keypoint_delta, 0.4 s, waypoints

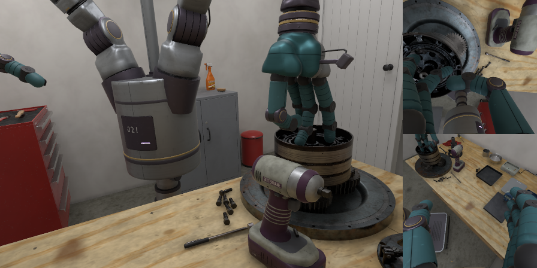R -471 23 567, 73 60 -33, -40 -3 -92, 202, tips 0 -119 232, 37 116 235, 0 116 235, -37 116 235. L 183 209 592, -13 99 -10, -78 -17 -60, 0, tips 0 -35 181, 37 -136 226, 0 -60 235, -37 -135 226. Camera 1265, -2 29 96, 100 8 0

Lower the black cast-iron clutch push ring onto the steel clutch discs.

R500500500500500501500500501 L504473503499499500499500500t500500501i500500500m500510501r500501500
